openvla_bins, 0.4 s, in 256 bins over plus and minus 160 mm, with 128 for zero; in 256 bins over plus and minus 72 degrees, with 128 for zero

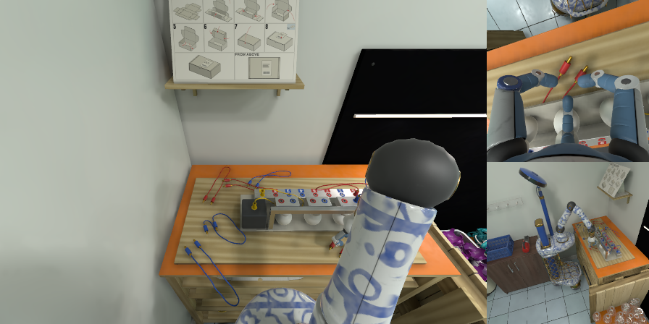R 370 291 699, -4 78 62, -70 -47 54, 34, tips 0 -25 133, 22 13 133, -22 12 132. Base. Head 0 40. Camera 1607, 0 -76 -65

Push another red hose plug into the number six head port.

128 139 137 128 128 128 62 128 128 128 128 128 128 128 128 128 128 128 128 128 128
